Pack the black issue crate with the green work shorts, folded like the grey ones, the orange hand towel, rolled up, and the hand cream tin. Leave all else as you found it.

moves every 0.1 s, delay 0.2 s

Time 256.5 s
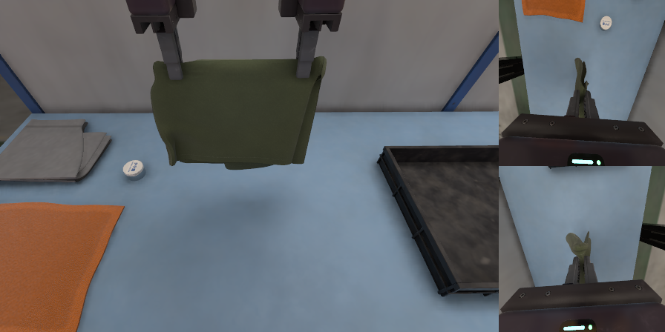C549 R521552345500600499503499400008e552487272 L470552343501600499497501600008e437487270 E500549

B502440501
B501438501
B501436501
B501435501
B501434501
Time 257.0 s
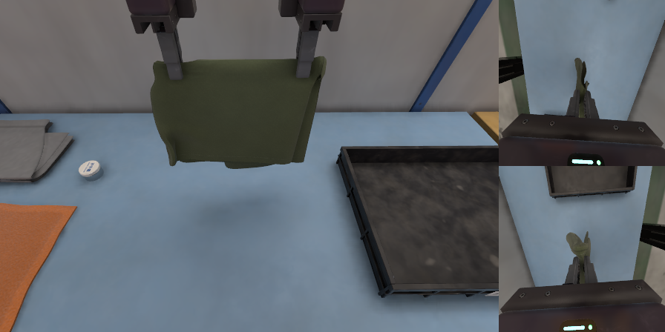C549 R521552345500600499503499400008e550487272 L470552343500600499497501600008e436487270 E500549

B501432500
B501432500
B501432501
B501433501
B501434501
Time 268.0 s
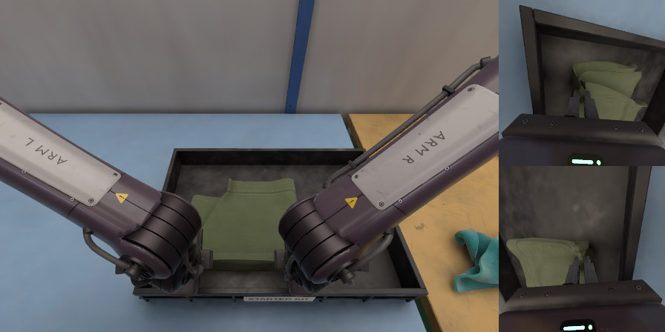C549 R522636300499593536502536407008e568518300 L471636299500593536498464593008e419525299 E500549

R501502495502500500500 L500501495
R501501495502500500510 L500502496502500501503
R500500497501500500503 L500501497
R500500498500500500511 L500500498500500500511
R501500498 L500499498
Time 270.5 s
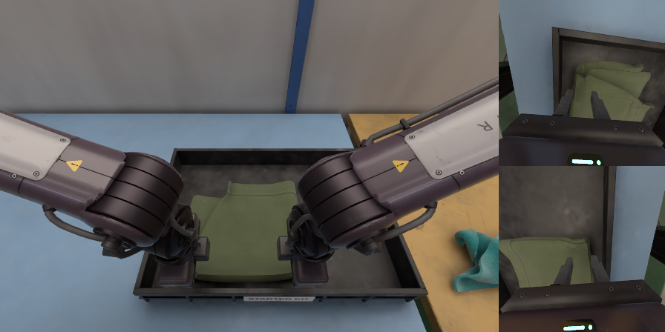C549 R523624294500599513502513401034e582512292 L471625294500599513498487599034e408520291 E500549

R504483511498500500500 L496483511497500500500
R505482513497500500500 L494483513497500500500
R506482516497500500500 L494482516497500500500
R506482518497500500500 L494482518497500500500
R507483519497500499500 L493482519497500501500
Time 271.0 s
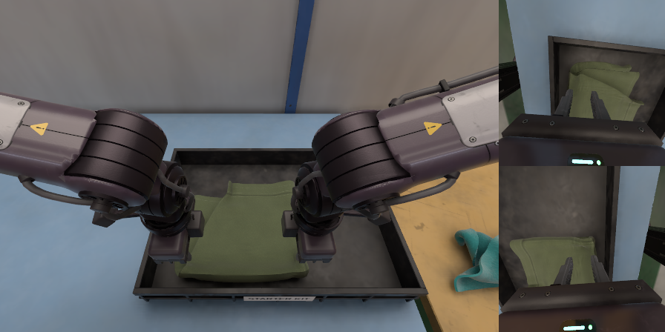C549 R525615300500600507502507400034e589509287 L469615299500600506498494600034e402516285 E500549

R507484518498500499500 L494484517498500501500
R506486515498500500500e500495495 L495486515499499500500
R504489511 L496490511499500500500
R502493507 L497493507499500500500
R501496504500500500500 L498496503
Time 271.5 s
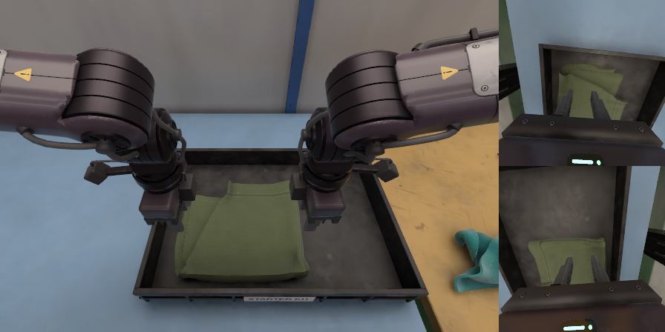C549 R528606310500600501502501400034e592507283 L466606309500600501498499600034e400514281 E500549

hold
hold
hold
B500501500
B500505500
B500511500
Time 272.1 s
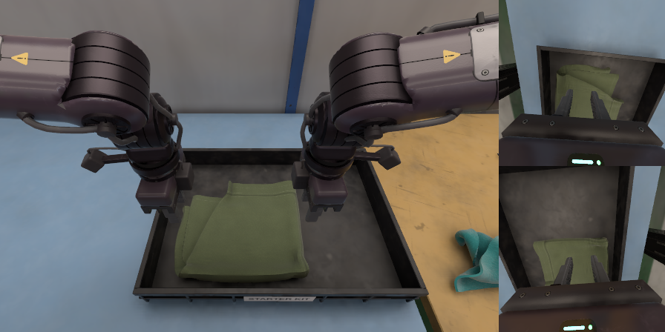C549 R529604312500600501502501400034e592506282 L465604311500600500498500600034e400514281 E500549

B500517500
B500522500
B500527501
B500532501
B500537500
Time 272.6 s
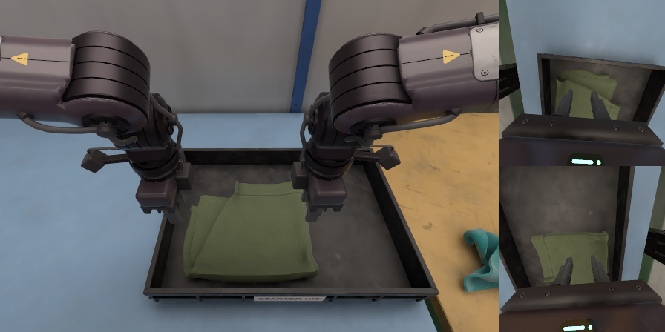C549 R528604312499600501502501400034e591506282 L465604311500600500498500600034e399514281 E500549

B500542500
B500546501
B500550501
B500553501
B500557501
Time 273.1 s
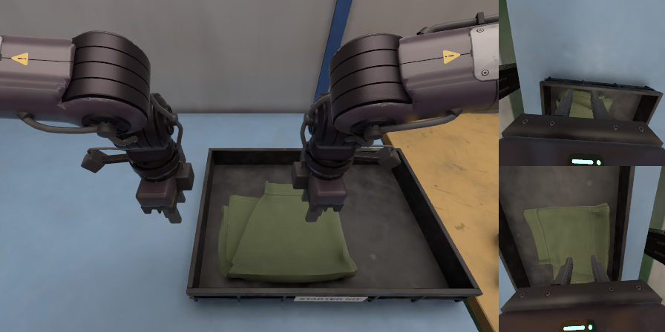C549 R528604312499600501502501400034e591506282 L465604311500600501498499600034e400514281 E500549

B500559501
B500562500
B500564501
B500565501
B500566501
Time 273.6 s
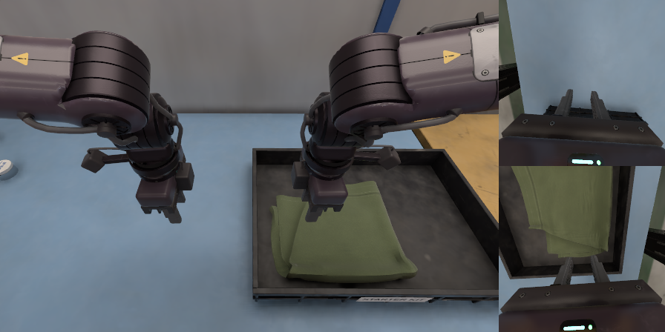C549 R528604312500600501502501400034e592506282 L465604311500600501498499600034e400514281 E500549

B500568501
B500568501
B500567501
B500566501
B500565500
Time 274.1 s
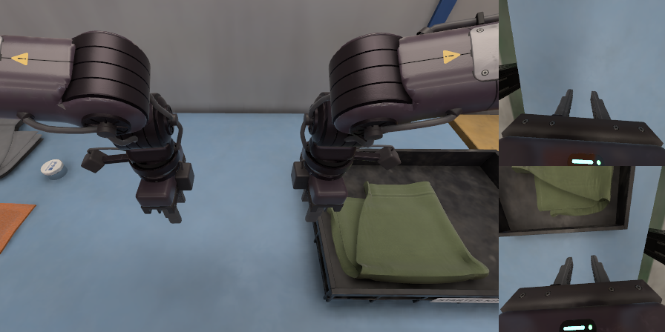C549 R528604312500600501502501400034e592506282 L465604311500600501498499600034e400514281 E500549

B500564500
B500562501
B500559501
B500556501
B500553501
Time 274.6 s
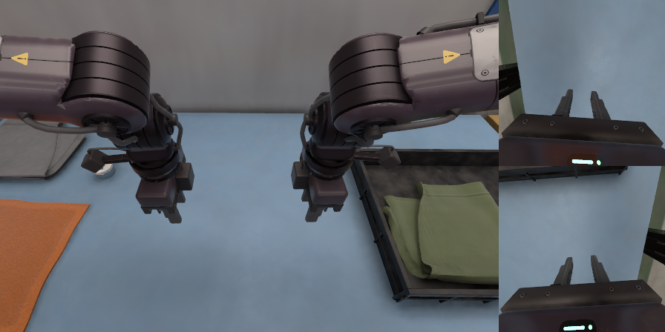C549 R529604312500600501502501400034e592506282 L465604311500600501498499600034e400514281 E500549

B500549501
B500545500
B500541500
B500536501
B500531501
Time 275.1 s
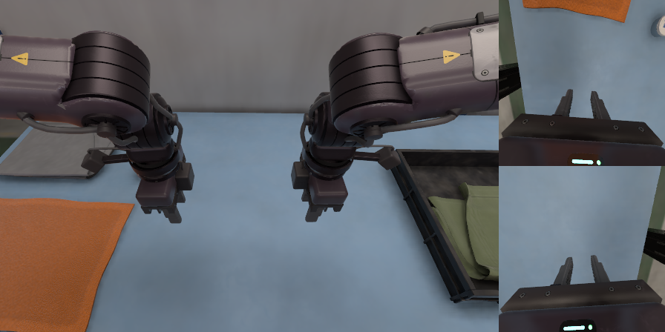C549 R529604312500600501502501400034e593506282 L465604311500600501498499600034e401514281 E500549

B500526500
B500521500
B500515500
B500510500
hold
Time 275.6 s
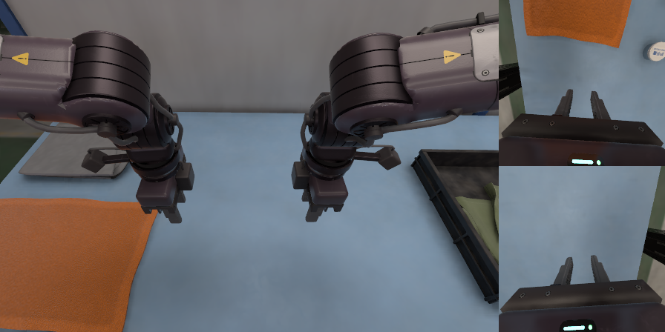C549 R529604312500600501502501400034e593506282 L465604311500600501498499600034e401514281 E500549

B501503504
B504507513
R500500499 B508514524
B512521535
B516528544
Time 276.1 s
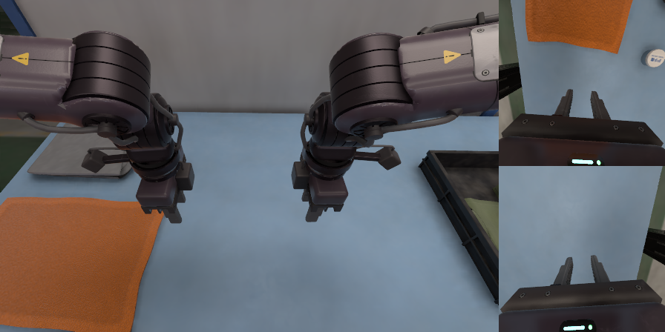C549 R528604313499600501502501400034e591506283 L465604311499600501498499600034e399514281 E500549

B518533553
B520537560
B521541566
B523544571
B523546575
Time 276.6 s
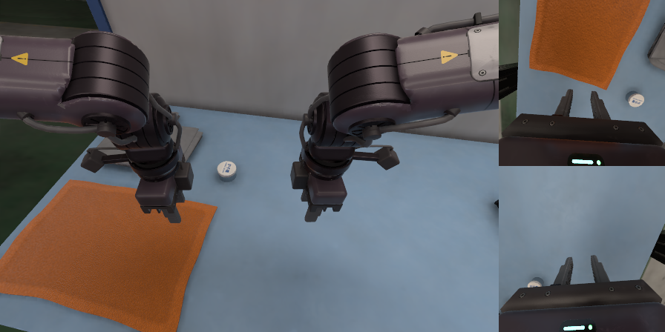C549 R528604312500600500502500400034e591506282 L465605311500600500498500600034e400514280 E500549

B524547577
B524547578
B524547577
B523545574
B522543569
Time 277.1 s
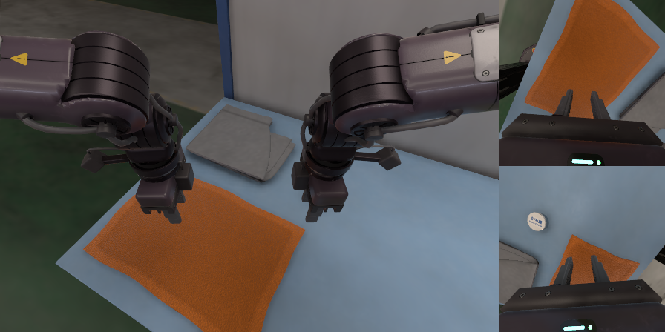C549 R529604312500600500502500400034e592506282 L465604311500600500498500600034e400514280 E500549

B521539564
B519535557
L502499499 B516530549
B513524540
B510518531
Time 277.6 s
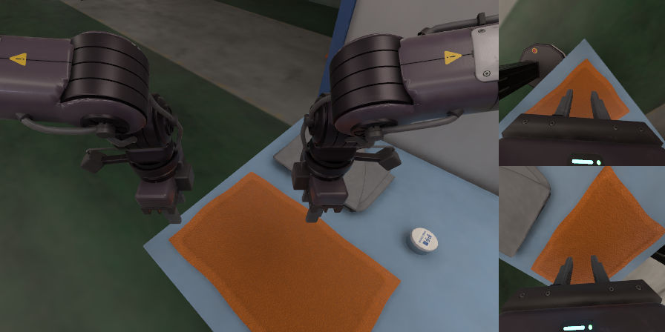C549 R529604312500600501502501400034e593506281 L465604311500600500498500600034e401514280 E500549

B507512521
B504506510
hold
hold
hold
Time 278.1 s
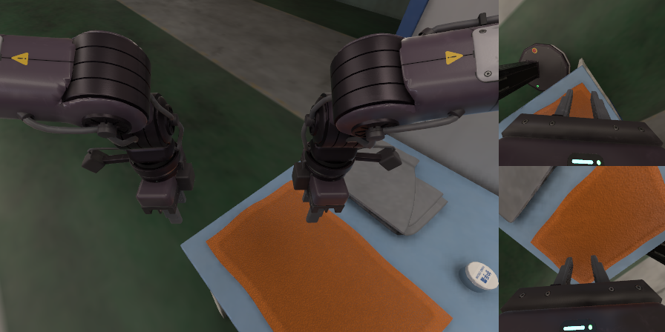C549 R529604312500600501502501400034e593506282 L466604311500600501498499600034e401513280 E500549

hold
hold
R499500503500499500500 L502500500500499500503
R499500506500497500505 L505501500500497500505
R499501510500496500500 L508502501500495500500
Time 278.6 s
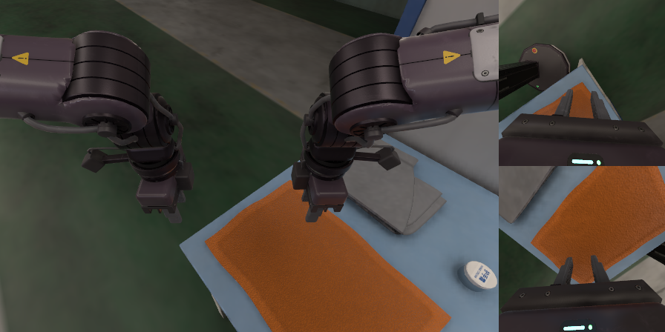C549 R529604312500600501502501400034e592506282 L465604311500600501498499600034e400514281 E500549

R498502513500494500508 L511503502500494500508
R497503517499492500500 L513504504499493499500
R496504520499491499511 L514506504499491499504
R496506521500491499500 L514508504499490500500
R496508520500491500504 L514509503499490500503
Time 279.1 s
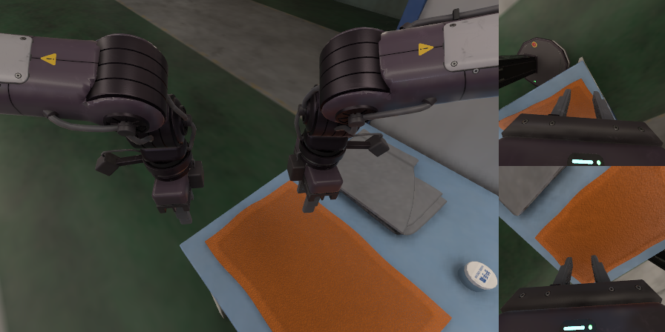C549 R527605319500600500512500401042e588507285 L470606313500600500488500599042e404514285 E500549

R496509519500490500500 L515510503500490499500
R496510518499490500503 L514511503500490499503
R496511517499490499500 L512512503499490499500
R497513516500490499500e488513514 L511513503499490499500
R497514515500490500500 L511513503500490500500
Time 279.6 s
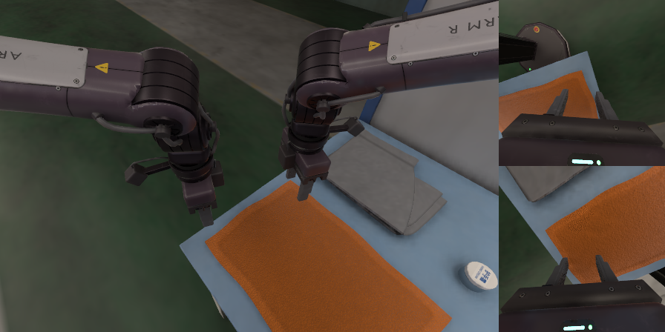C549 R525610331501600498530498405052e580509291 L477612315501600498469502595052e411517291 E500549

R497515514500490500500 L511514502500490500500
R497515512500490500500e488513512 L510515501499490499500e510508508
R497515511500491500500e490518513 L508515501499490499500
R497515510500491500500e490516511 L507516502499490500500
R497517509499490499500e489517511 L506517501499490500500
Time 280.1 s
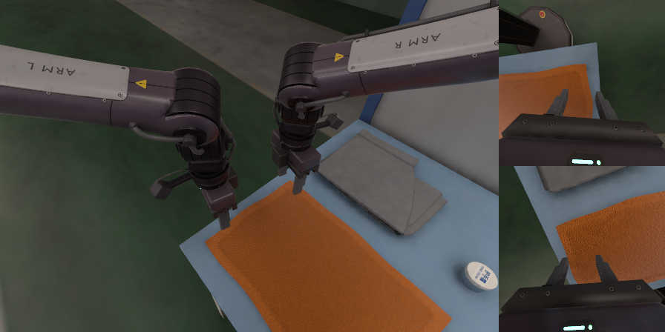C549 R523619339502600497548496412052e574515297 L483620317502600497451504587052e417522296 E500549

R497518508499491499500e490519511 L505517501500491499500
R496518507500492500500e491517509 L505518501500493499500
R497520506500493500500 L505519501500494500500
R498522505500494500500e491520509 L504520500500495500500
R498520503500495500500e495521508 L502519500500496500500
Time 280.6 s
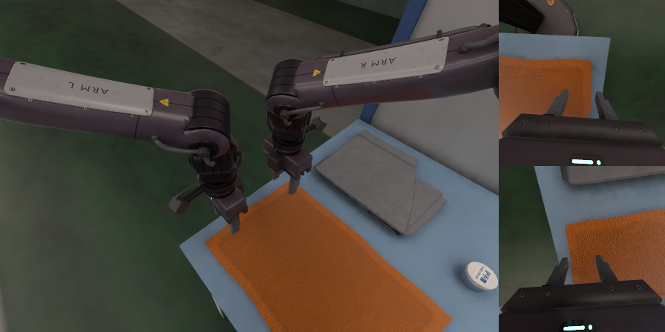C549 R521628345504600496562494422052e569524302 L487629318504600496437506577052e420528300 E500549

R499517502500497500500e496517506 L501516499500497500500
R499513501500498500500 L501511499500498500500
R499509500500498500500 L501508499500498500500
R500504499
L500501499
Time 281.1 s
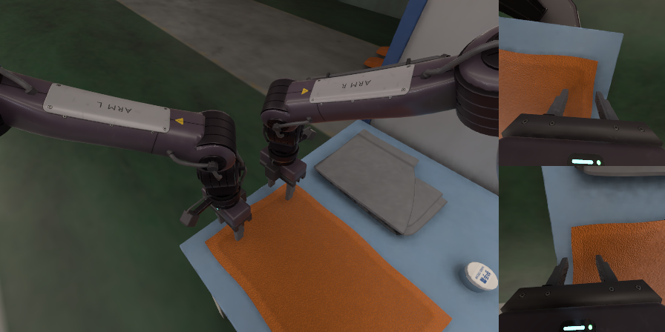C549 R520639347504600495568494427052e566533306 L488639319504600496432506573052e423534303 E500549

hold
hold
R500500499
R500501499 L500500499
R500502499 L500502499
R500503499 L500503499
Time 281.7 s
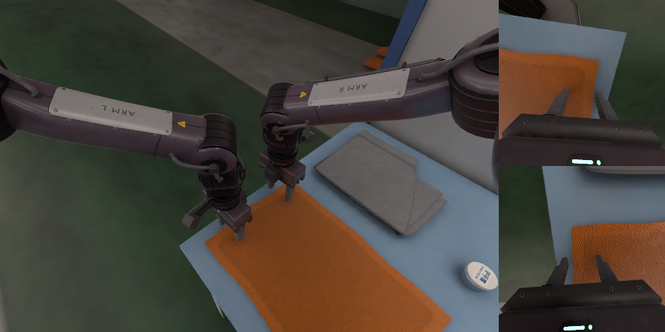C549 R520640347504600496569494428052e566533306 L488641319504600496431506572052e423535303 E500549

R501503498 L500502499
R501503498 L500502499
R500503499
R500503499 L500501499
R500502498 L500501499
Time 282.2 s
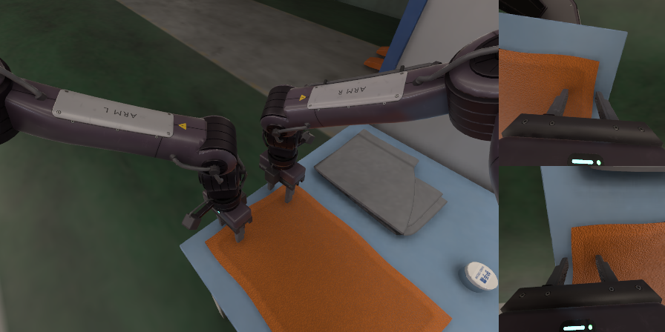C549 R520642347504600496569494428052e566534306 L488642319504600496431506572052e423536303 E500549

R500502498 L500501499
R500503499 L501502499
R501503499
R501504499 L500500499
L500501499
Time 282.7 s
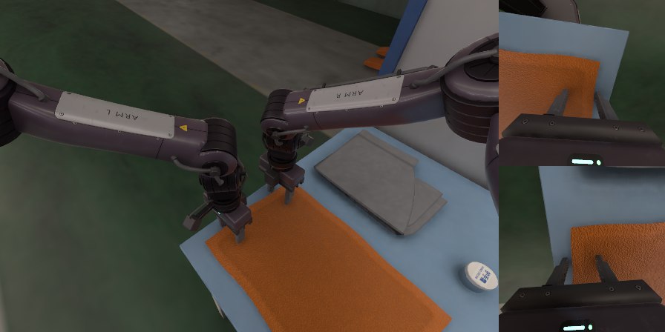C549 R520644347504600496569494428052e566536307 L488643319504600496431506572052e424537304 E500549

R501503499 L500503499
L500503500
R501503499500500500495 L500502500500500500494
R501503498 L501502499
R502503497500500500489 L502502498500500500490
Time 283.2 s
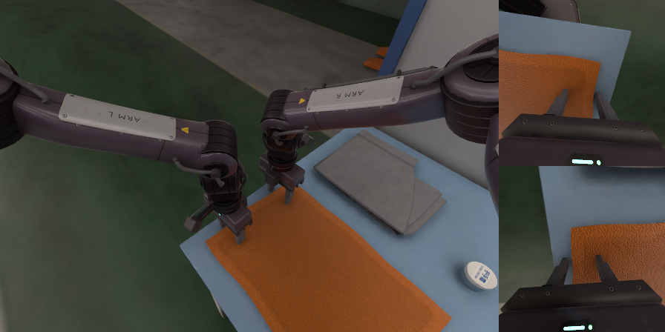C549 R520644347504600496569494428052e566536307 L488644319504600496431506572052e424538304 E500549

R503503496 L502502497
R503503496500500500494 L502502496500500499490
L502502496
R502502497500500500495 L501502497500500500496
R503502496 L502502497
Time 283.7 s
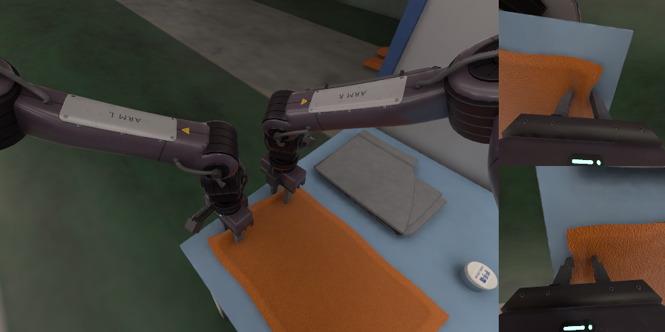C549 R521644346504600496569494428036e567536307 L489644318505600496431506572036e424538304 E500549

R503503497500500500495 L502502497500500501494
R503503497 L502502496
R502503497500500500495 L501502496500500500495
R503503496 L502503496
R503503497500500500494 L501503496500500501495
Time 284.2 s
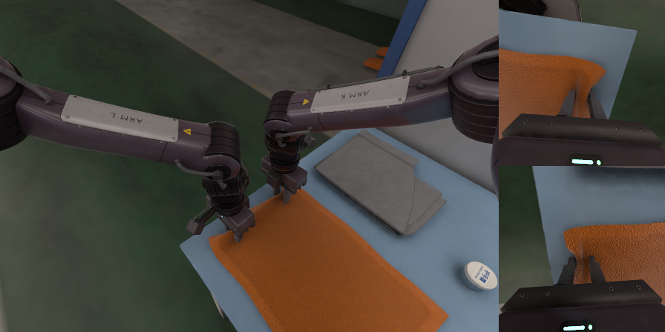C549 R522644346504600496569494428026e568535307 L490644318504600496431506572025e424538305 E500549

R503502496 L501502496
R502503497500500501495 L501503496500500500495
R502503497 L502502496
R503503497500500500496 L501502497500500500497
R503502496 L502503496
